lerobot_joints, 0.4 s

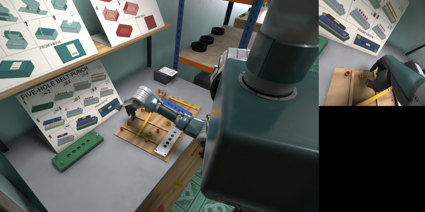R joints -2 12 13 107 -6 -74 31, 465 -358 61, 1 0 -100, 76 -65 1, 15, tips 15 26 124, 15 67 126, 6 44 74, -10 40 66, -21 39 60. Torso joints 813. Base. Camera 141 264 736, 20 -73 -66, -96 -29 3
{"j1.pos": -2.4, "j2.pos": 12.4, "j3.pos": 13.4, "j4.pos": 106.6, "j5.pos": -6.0, "j6.pos": -74.2, "j7.pos": 31.2, "grip.pos": 15, "thumb_x.pos": 14.9, "thumb_y.pos": 26.1, "thumb_z.pos": 124.2, "index_x.pos": 15.3, "index_y.pos": 67.5, "index_z.pos": 125.7, "middle_x.pos": 6.5, "middle_y.pos": 43.9, "middle_z.pos": 73.9, "ring_x.pos": -10.0, "ring_y.pos": 40.2, "ring_z.pos": 66.1, "little_x.pos": -21.3, "little_y.pos": 39.3, "little_z.pos": 59.8, "t1.pos": 813.3, "forward.pos": 0.0, "left.pos": 0.0, "turn_left.pos": 0.0}

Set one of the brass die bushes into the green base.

{"j1.pos": -0.8, "j2.pos": 11.4, "j3.pos": 11.7, "j4.pos": 104.8, "j5.pos": -7.5, "j6.pos": -73.8, "j7.pos": 31.8, "grip.pos": 15, "thumb_x.pos": 14.8, "thumb_y.pos": 25.9, "thumb_z.pos": 124.2, "index_x.pos": 15.2, "index_y.pos": 67.9, "index_z.pos": 125.7, "middle_x.pos": 6.4, "middle_y.pos": 43.9, "middle_z.pos": 73.9, "ring_x.pos": -10.0, "ring_y.pos": 40.2, "ring_z.pos": 66.2, "little_x.pos": -21.0, "little_y.pos": 39.3, "little_z.pos": 59.9, "t1.pos": 813.3, "forward.pos": 0.0, "left.pos": -0.1, "turn_left.pos": 0.0}
